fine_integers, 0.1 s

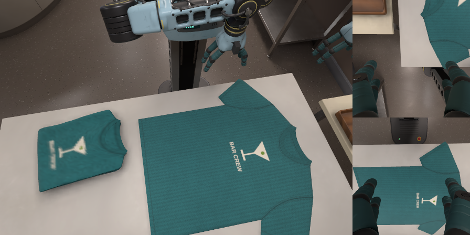R 348 22 309, 0 0 -100, 0 100 0, 112, tips 19 -66 131, 19 66 131, -19 66 131, -19 -66 131. L 378 421 299, 0 0 -100, 0 -100 0, 112, tips 19 66 131, 19 -66 131, -19 -66 131, -19 66 131. Base. Camera 769 -214 852, -41 7 -91, 17 98 -1
34795,2241,30872,-7,-31395,15,11170,1858,-6586,13115,1857,6569,13121,-1857,6570,13121,-1857,-6570,13121,37823,42075,29852,31409,0,-39,11170,1856,6606,13106,1857,-6610,13103,-1857,-6611,13103,-1857,6607,13104,0,0,0

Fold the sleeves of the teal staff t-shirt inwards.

34999,1753,30429,403,-31383,34,11095,1858,-6186,13115,1857,6169,13121,-1857,6170,13121,-1857,-6170,13121,37994,41893,29361,31394,410,-55,11015,1856,6106,13106,1857,-6110,13103,-1857,-6111,13103,-1857,6107,13104,-2,-12,-1
